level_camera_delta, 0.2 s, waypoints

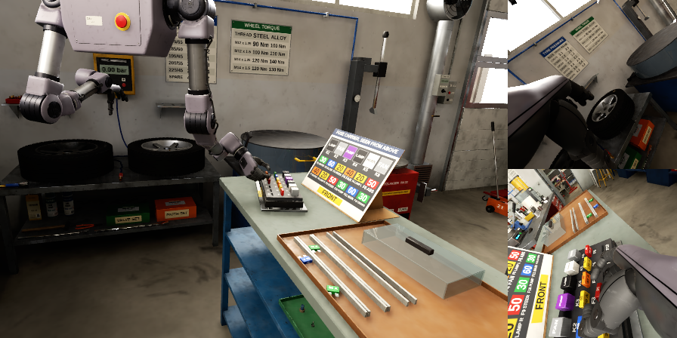R 92 415 1290, 89 44 10, -5 31 -95, 25, tips 15 19 108, 23 72 110, 5 44 75, -11 40 66, -27 38 59. L -627 198 1538, 0 88 48, -25 46 -85, 96, tips 15 12 123, 26 -105 124, 5 -106 125, -16 -106 122, -40 -102 103. Base. Camera 508, 2 29 96, 100 -5 0

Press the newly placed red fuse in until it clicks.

R502500519500500500499t500501500i500500500m500500500r500500500l500500500 L500500501 B500500500
